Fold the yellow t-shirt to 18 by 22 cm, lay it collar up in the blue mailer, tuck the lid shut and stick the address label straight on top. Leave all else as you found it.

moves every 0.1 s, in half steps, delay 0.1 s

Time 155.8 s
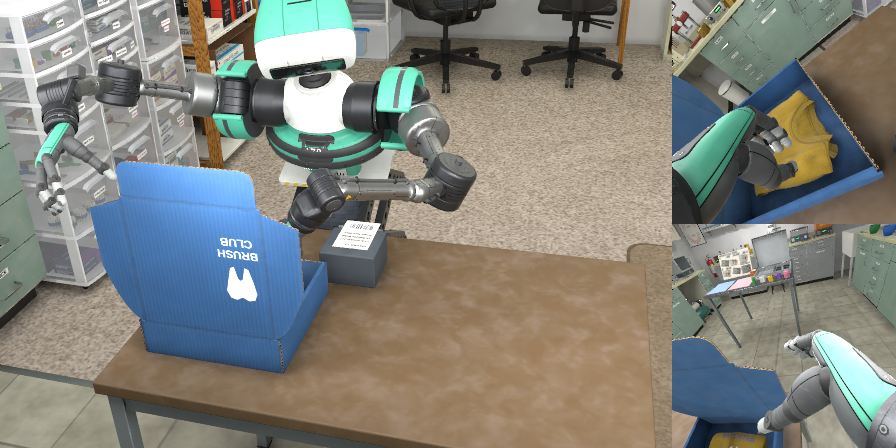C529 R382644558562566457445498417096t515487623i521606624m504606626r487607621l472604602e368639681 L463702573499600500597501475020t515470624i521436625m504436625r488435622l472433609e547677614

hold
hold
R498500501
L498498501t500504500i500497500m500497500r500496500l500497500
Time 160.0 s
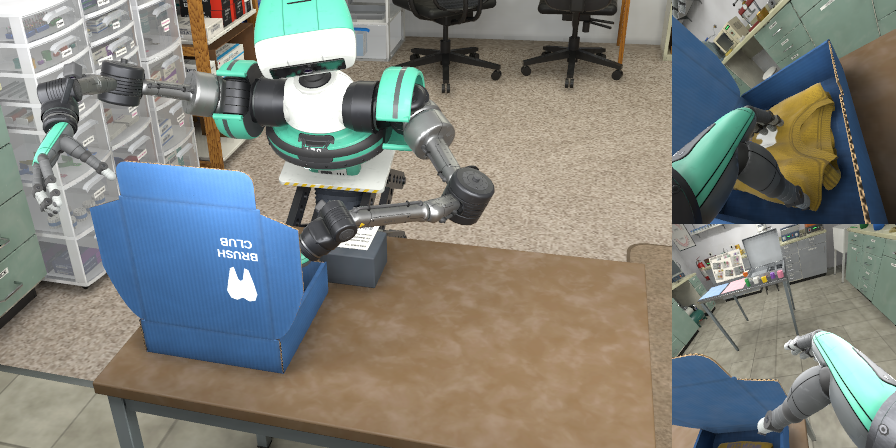C529 R382643555562564455441500419096t515487623i521606624m504606626r487607621l472604602e370638678 L455717574478597498597522510096t515512623i521395624m504394625r488393621l472396602e558689621

L494506505500500503500
L492504507500500503500
L490502506498500504500
L490500506498500504500
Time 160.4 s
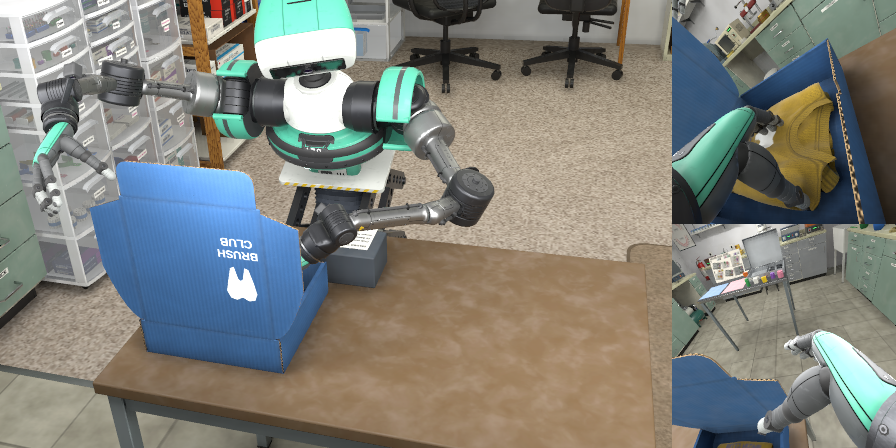C529 R382643555562564455441500419096t515487623i521606624m504606626r487607621l472604602e370638678 L454718574476597498597524510096t515512623i521395624m504394625r488393621l472396602e558690621

L491498508501500504500
L491498508501500504500
L491496505
L493496504t501499500
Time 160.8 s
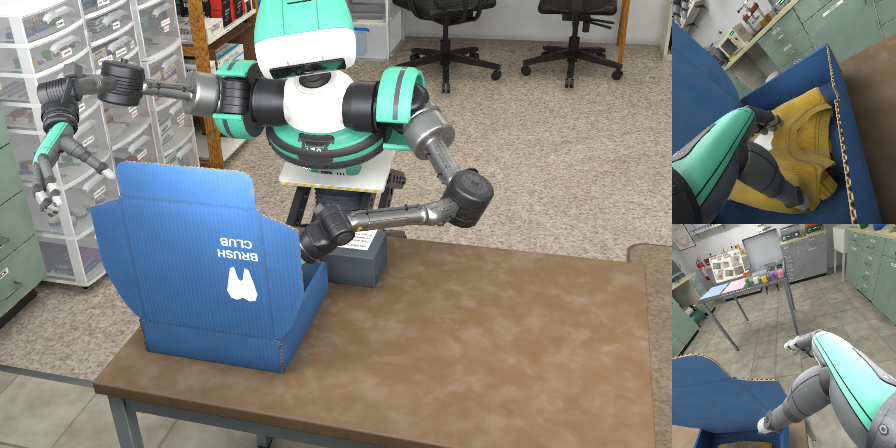C529 R382643555562564455441500419096t515487623i521606624m504606626r487607621l472604602e370638678 L452718576473596497596527510096t514513623i521395624m504394625r488393621l472396602e558691621

L497498503
hold
Lt501500500
hold
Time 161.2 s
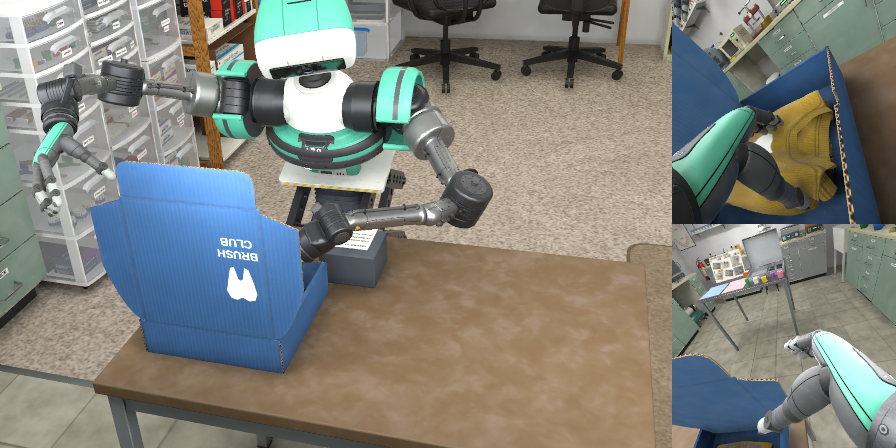C529 R382643555562564455441500419096t515487623i521606624m504606626r487607621l472604602e370638678 L451718576473596497596527510096t515512623i521395624m504394625r488393621l472396602e557691621

hold
Lt501499500
hold
Lt501498500
hold
Lt500497501
Lt499501501
L500498500t499502500
L504490499
L507484496t500502500e507488496
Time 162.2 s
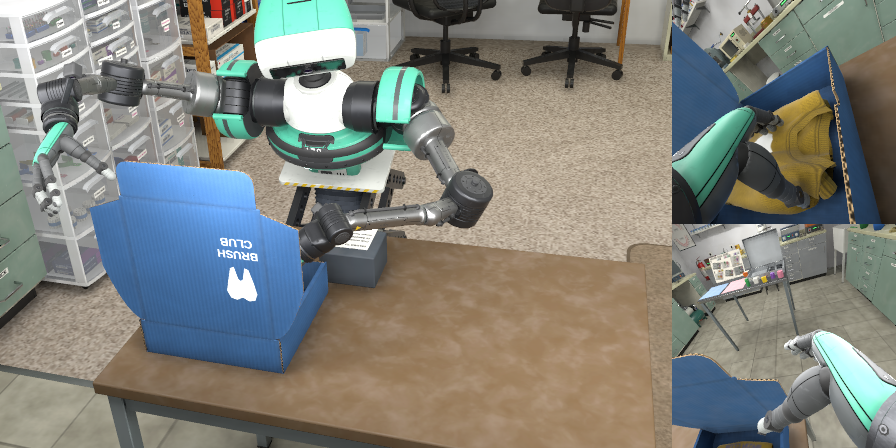C529 R382643555562564455441500419096t515487623i521606624m504606626r487607621l472604602e370638678 L451718576473596497596527510096t515511623i521395624m504394625r488393621l472396602e557691621

L509480495t500501500
L508480493
L506480492500500497500
L506484489
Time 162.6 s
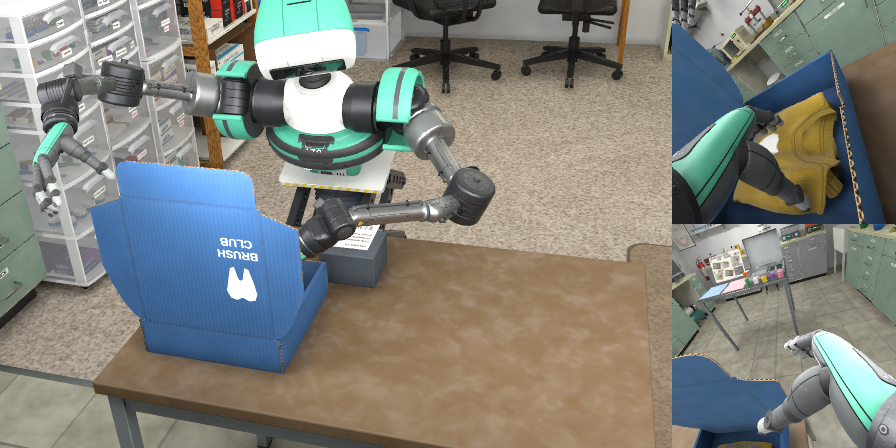C529 R382643555562564455441500419096t515487623i521606624m504606626r487607621l472604602e370638678 L453714575473596497596527510096t515513623i521395624m504394625r488393621l472396602e558689621

L505488488500502497500
L501492483500504497500
L499492477500508497500
L496494471499510496500
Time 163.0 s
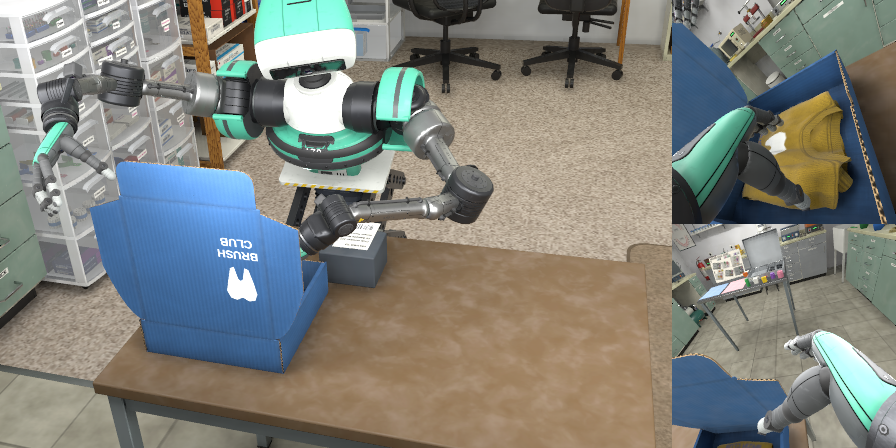C529 R382642555562564455441500419096t515487623i521606624m504606626r487607621l472604602e370638678 L454712572475597498596525509096t515512623i521395624m504394625r488393621l472396602e556687619

L495496470
L495498470500504497500
L495500470
L495506470
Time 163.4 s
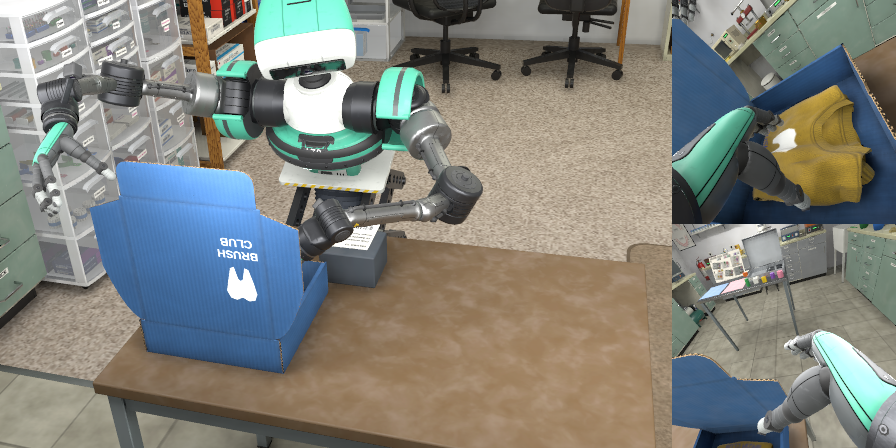C529 R382643555562564455441500419096t515487623i521606624m504606626r487607621l472604602e370638678 L453711566477597499597523504096t515512623i521395624m504394625r488393621l472396602e550686617

L495510473
L496514477
L497516484
L498520491
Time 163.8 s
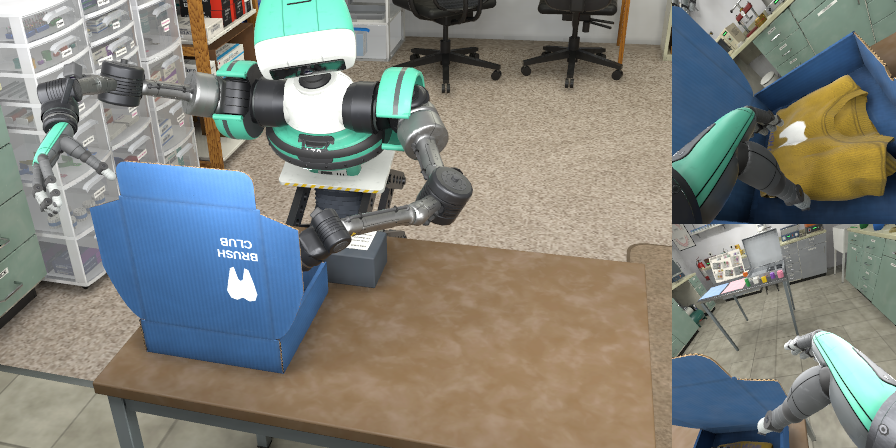C529 R382643555562564455441500419096t515487623i521606624m504606626r487607621l472604602e370638678 L452713560477597500597523503096t515512623i521395624m504394625r488393621l472396602e545686616

L496520495
L494516500
L489508502500500503500
L485500505498500504500
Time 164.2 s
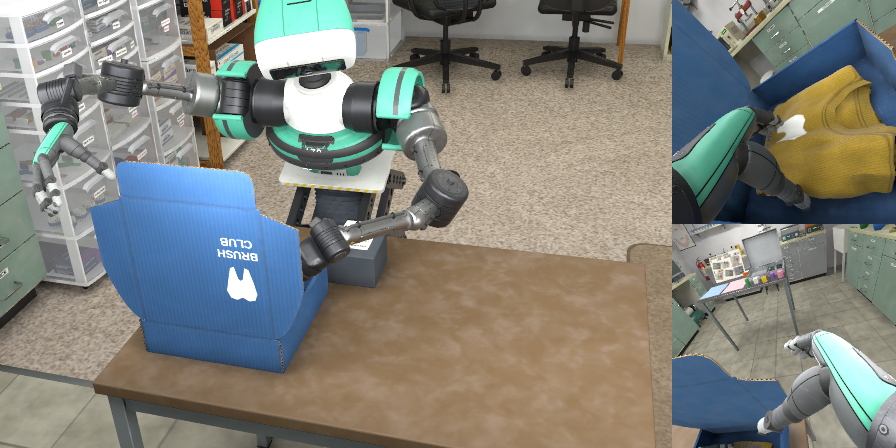C529 R382643555562564455441500419096t515487623i521606624m504606626r487607621l472604602e370638678 L451717559477597500597523503096t515512623i521395624m504394625r488393621l472396602e543687616

L482496507498500504500
L482496507500500506500
hold
hold
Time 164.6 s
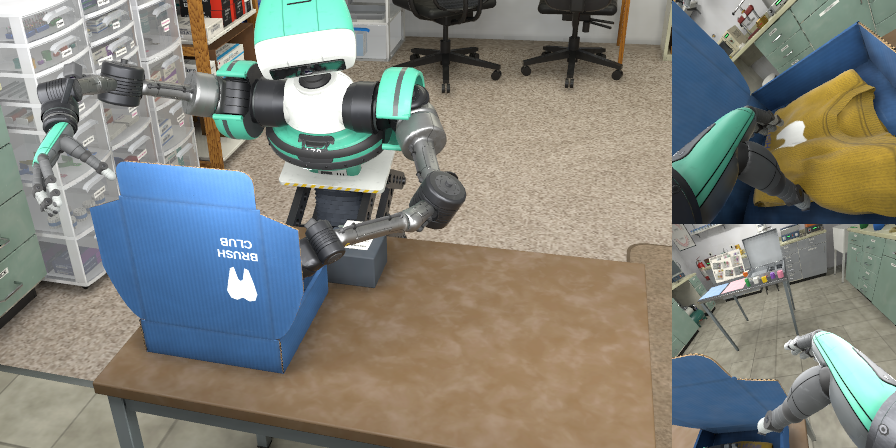C529 R382643555562564455441500419096t515487623i521606624m504606626r487607621l472604602e370638678 L448717560474597499597526503096t515513623i521395624m504394625r488393621l472396602e542688616

hold
hold
L500496503
L503490503500502497500
L507482505e505484496
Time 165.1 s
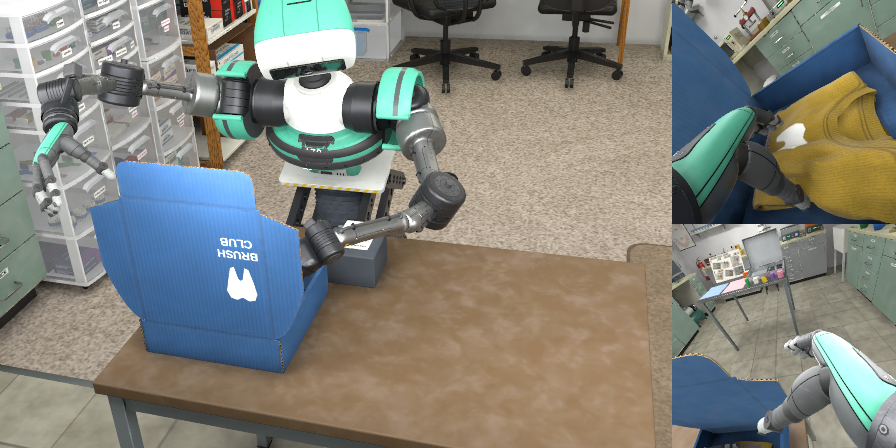C529 R382643555562564455441500419096t515487623i521606624m504606626r487607621l472604602e370638678 L448717560474596499596526503096t515513623i521395624m504394625r488393621l472396602e542688616

L508478506500502497500
L509478508500504497500
L509484511500504494500
L508486512500504494500
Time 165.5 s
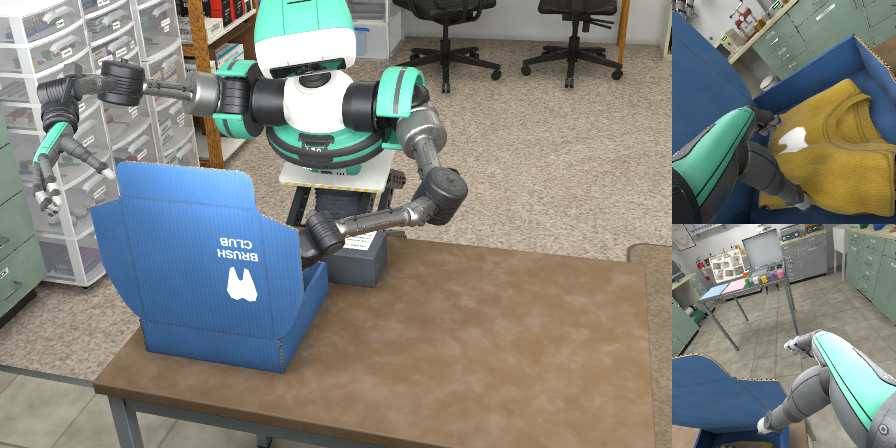C529 R382643555562564455441500419096t515487623i521606624m504606626r487607621l472604602e370638678 L449713562476597500597524501096t515513623i521395624m504394625r488393621l472396602e543686616

L507492518500506494500
L508494522500508494500
L508496525499508493500
L508496528499510493500
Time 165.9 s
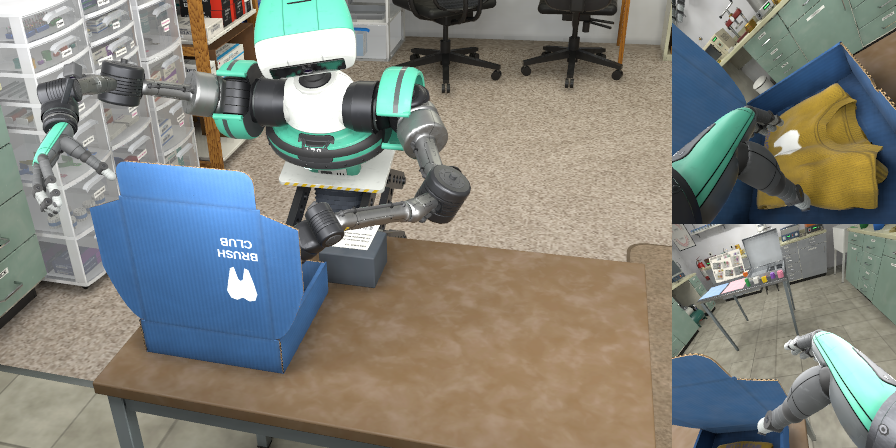C529 R382643555562564455441500419096t515487623i521606624m504606626r487607621l472604602e370638678 L451711565480598501598520496096t515513623i521395624m504394625r488393621l472396602e544684615

L506496529499510493500
L506498529499510493500
L508502530499510493500
L508506530501510492500
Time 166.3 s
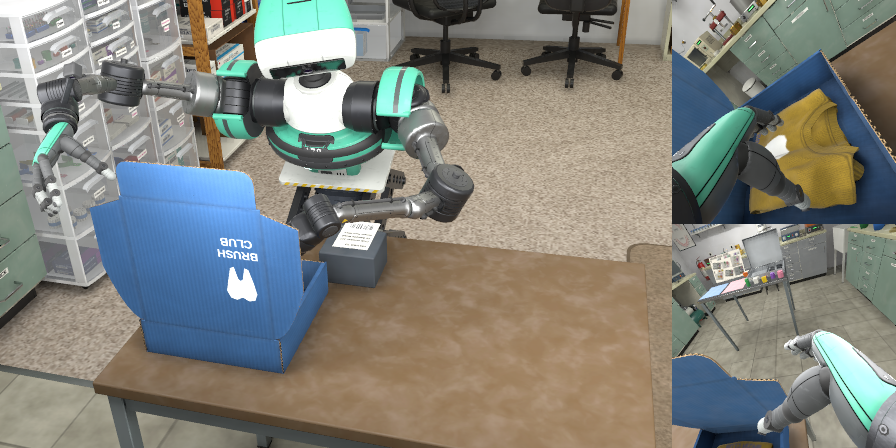C529 R382643555562564455441500419096t515487623i521606624m504606626r487607621l472604602e370638678 L453711571486599501598514489096t515513623i521395624m504394625r488393621l472396602e546684616

L506512532501510492500
L505518527499508493500
L501524520
L499526511e505506503
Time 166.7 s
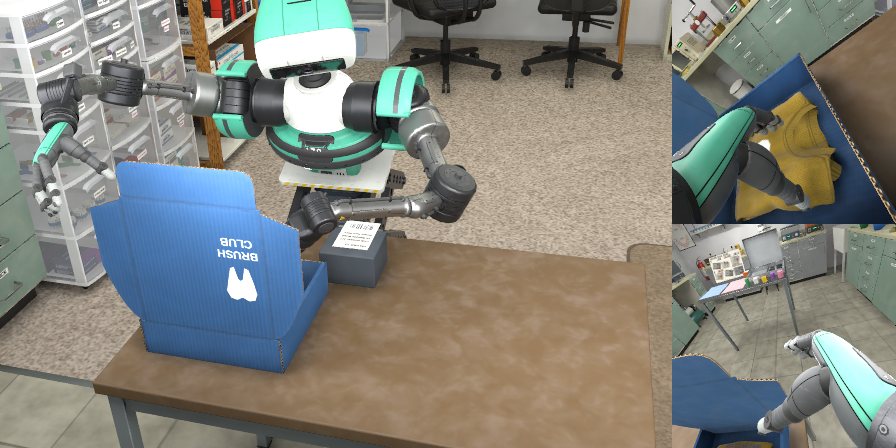C529 R382643555562564455441500419096t515487623i521606624m504606626r487607621l472604602e370638678 L454714577491600501598509483096t515513623i521395624m504394625r488393621l472396602e548685616

L495522507500502500500e501504502
L494516505
L487510506
L482502507
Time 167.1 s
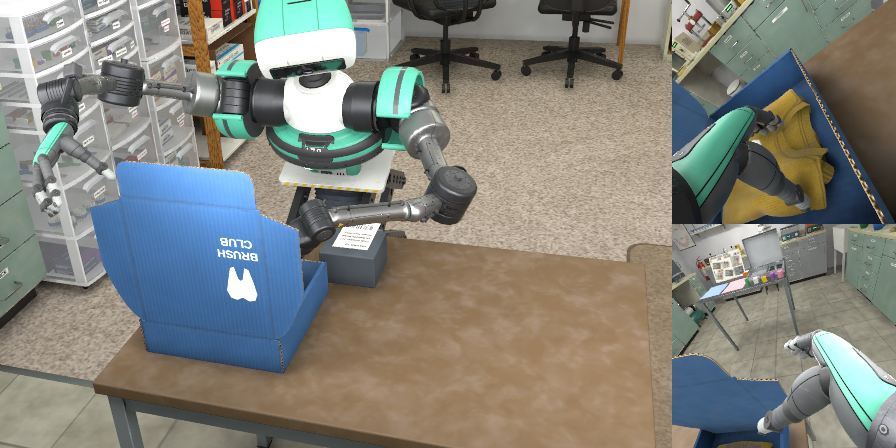C529 R382643555562564455441500419096t515487623i521606624m504606626r487607621l472604602e370638678 L453718579491600501598509482096t515513623i521395624m504394625r488393621l472396602e548686617

L480498507
L480498507
L485500505
hold
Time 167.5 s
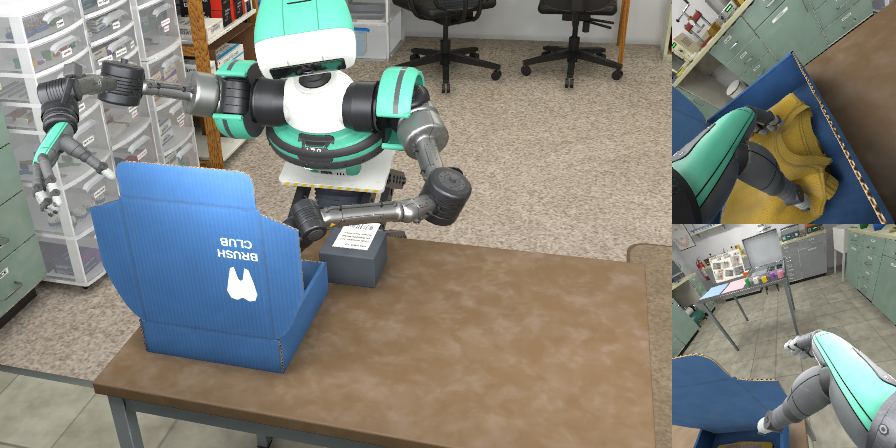C529 R382643555562564455441500419096t515487623i521606624m504606626r487607621l472604602e370638678 L448719580491600501598509482096t515513623i521395624m504394625r488393621l472396602e545686616

hold
hold
L500498500501500504500
L500498500501500507500
L500500500502500509500
